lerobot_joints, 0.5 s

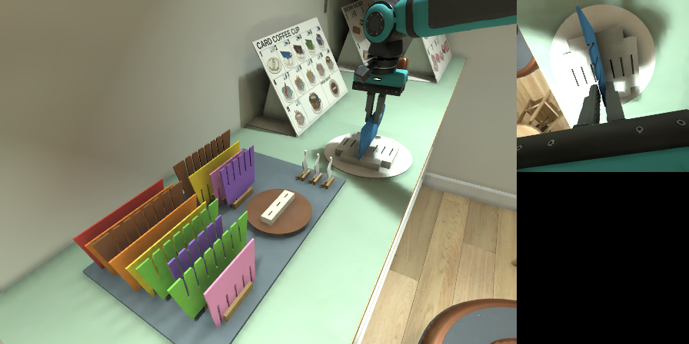R joints 39 -3 108 0 75 64, 492 -351 110, 0 0 -100, 97 -22 0, 10. Camera 502 420 462, 31 -76 -57, -94 -34 -5
{"j1.pos": 39.1, "j2.pos": -3.2, "j3.pos": 108.4, "j4.pos": -0.2, "j5.pos": 74.7, "j6.pos": 64.0, "grip.pos": 9}

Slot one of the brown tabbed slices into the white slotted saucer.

{"j1.pos": 37.3, "j2.pos": -3.9, "j3.pos": 104.2, "j4.pos": -0.2, "j5.pos": 79.7, "j6.pos": 65.8, "grip.pos": 9}
